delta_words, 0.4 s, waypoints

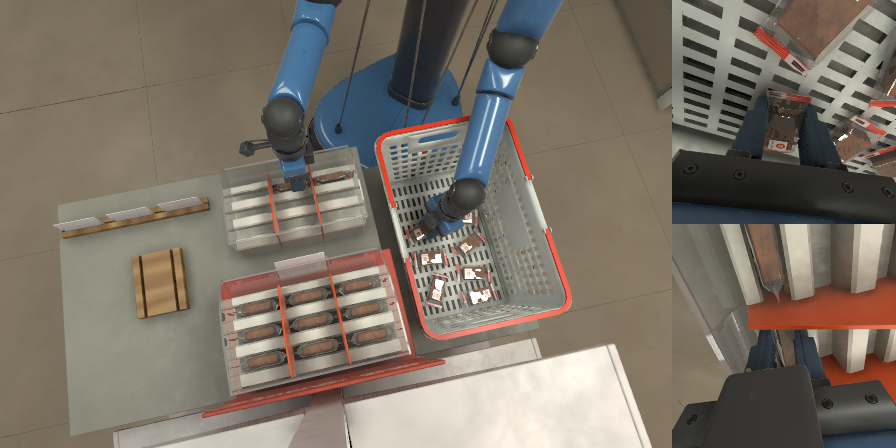R -91 995 377, 4 98 -18, 20 -18 -96, 23. L 246 1189 317, -19 98 -9, 42 0 -91, 33. Base. Camera 1210, 0 96 27, 100 0 0

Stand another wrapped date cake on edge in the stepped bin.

R left 1 up 27 away 5 L left 2 up 54 tipnear 4 cw 4 tipright 2 close 1 B500500500
